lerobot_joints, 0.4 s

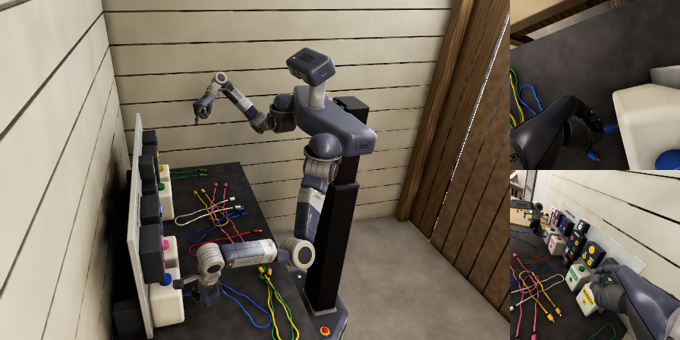R joints 82 69 -38 80 105 -103 -36, 405 -428 334, 12 32 -94, 76 58 30, 0, tips 33 78 94, 29 110 121, 6 41 64, -10 38 59, -22 37 54. L joints 49 49 -41 64 45 -102 105, 539 358 67, 30 -72 -63, 28 -57 78, 0, tips 14 -37 124, 24 -51 126, 7 -51 126, -10 -43 56, -22 -42 51. Torso joints 605. Base. Camera 568 1184 1014, -22 -83 -51, -97 24 2
{"right_j1.pos": 82.0, "right_j2.pos": 68.9, "right_j3.pos": -37.9, "right_j4.pos": 80.2, "right_j5.pos": 104.7, "right_j6.pos": -103.0, "right_j7.pos": -35.5, "right_grip.pos": 0, "right_thumb_x.pos": 32.6, "right_thumb_y.pos": 78.3, "right_thumb_z.pos": 94.3, "right_index_x.pos": 29.1, "right_index_y.pos": 109.7, "right_index_z.pos": 121.4, "right_middle_x.pos": 5.7, "right_middle_y.pos": 40.6, "right_middle_z.pos": 63.7, "right_ring_x.pos": -9.8, "right_ring_y.pos": 37.9, "right_ring_z.pos": 58.7, "right_little_x.pos": -22.1, "right_little_y.pos": 37.3, "right_little_z.pos": 54.3, "left_j1.pos": 49.5, "left_j2.pos": 49.4, "left_j3.pos": -40.7, "left_j4.pos": 64.0, "left_j5.pos": 44.9, "left_j6.pos": -101.9, "left_j7.pos": 105.1, "left_grip.pos": 0, "left_thumb_x.pos": 13.9, "left_thumb_y.pos": -36.5, "left_thumb_z.pos": 124.3, "left_index_x.pos": 24.1, "left_index_y.pos": -51.1, "left_index_z.pos": 125.6, "left_middle_x.pos": 6.6, "left_middle_y.pos": -51.0, "left_middle_z.pos": 125.9, "left_ring_x.pos": -10.1, "left_ring_y.pos": -42.5, "left_ring_z.pos": 56.0, "left_little_x.pos": -22.0, "left_little_y.pos": -41.7, "left_little_z.pos": 50.6, "t1.pos": 605.0, "forward.pos": 0.0, "left.pos": 0.0, "turn_left.pos": 0.0}

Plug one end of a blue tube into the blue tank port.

{"right_j1.pos": 81.7, "right_j2.pos": 69.0, "right_j3.pos": -38.1, "right_j4.pos": 79.7, "right_j5.pos": 104.5, "right_j6.pos": -102.8, "right_j7.pos": -35.7, "right_grip.pos": 0, "right_thumb_x.pos": 32.5, "right_thumb_y.pos": 78.6, "right_thumb_z.pos": 94.9, "right_index_x.pos": 29.1, "right_index_y.pos": 109.7, "right_index_z.pos": 121.4, "right_middle_x.pos": 5.7, "right_middle_y.pos": 40.6, "right_middle_z.pos": 63.6, "right_ring_x.pos": -9.8, "right_ring_y.pos": 37.9, "right_ring_z.pos": 58.7, "right_little_x.pos": -22.0, "right_little_y.pos": 37.3, "right_little_z.pos": 54.2, "left_j1.pos": 46.9, "left_j2.pos": 51.2, "left_j3.pos": -40.2, "left_j4.pos": 60.4, "left_j5.pos": 45.3, "left_j6.pos": -99.6, "left_j7.pos": 105.0, "left_grip.pos": 0, "left_thumb_x.pos": 20.1, "left_thumb_y.pos": -74.3, "left_thumb_z.pos": 104.2, "left_index_x.pos": 18.4, "left_index_y.pos": -31.0, "left_index_z.pos": 115.7, "left_middle_x.pos": 3.6, "left_middle_y.pos": -31.3, "left_middle_z.pos": 113.9, "left_ring_x.pos": -10.6, "left_ring_y.pos": -42.1, "left_ring_z.pos": 56.6, "left_little_x.pos": -21.7, "left_little_y.pos": -41.7, "left_little_z.pos": 50.5, "t1.pos": 605.0, "forward.pos": 0.0, "left.pos": 0.0, "turn_left.pos": 0.0}
